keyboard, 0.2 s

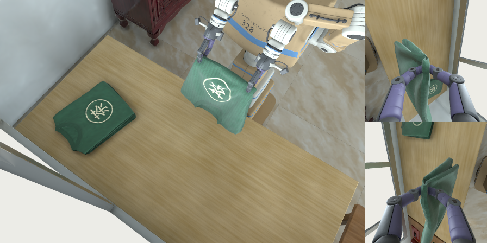R 82 932 676, -34 82 -46, 49 57 66, 3, tips 0 -12 144, 0 8 144. L 266 933 540, -34 82 -46, -49 -58 -66, 2, tips 0 10 144, 0 -9 145. Base. Camera 2117, 1 92 39, 100 -1 0

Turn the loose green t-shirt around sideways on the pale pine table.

R> d1 w1 x3 L> d1 w1 x2 B -25 34 0.9
